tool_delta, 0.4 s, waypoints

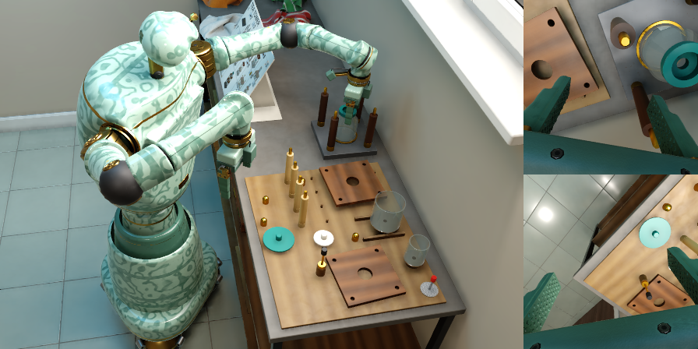R -32 975 977, 0 100 -1, 41 0 91, 110. L 322 1112 1417, 1 100 0, 39 0 92, 79. Base. Camera 1314, 2 70 71, 100 -3 0

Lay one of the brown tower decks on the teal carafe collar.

R500500500 L477435583501500443503 B500500500
